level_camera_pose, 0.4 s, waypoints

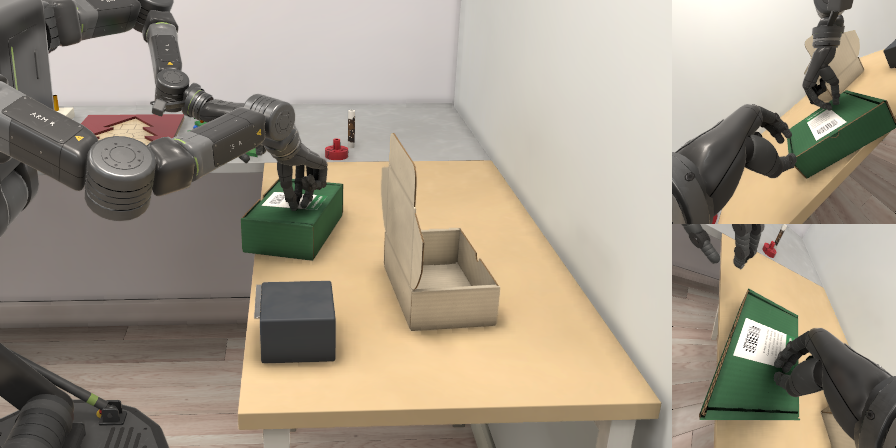R -72 566 1396, 0 100 0, 52 0 85, 5, tips 15 37 124, 24 56 125, 6 57 125, -10 40 66, -21 39 60. L -171 519 1552, 49 85 -21, -80 53 27, 24, tips 15 -27 124, 24 -67 125, 6 -66 125, -10 -40 66, -22 -39 60. Base. Camera 1455, 0 40 92, 100 -1 0
R482642599500600500552500585005t500500500i500500500m500500500r500500500l500500500 L457630638549585479420553527024t500500500i500500500m500500500r500500500l500500500 B500500500

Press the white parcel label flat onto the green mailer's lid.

R482639599500600500552500585006t500500501i500501499m500500501l500500499 L457630638549584479420554527025t499500500m499501500
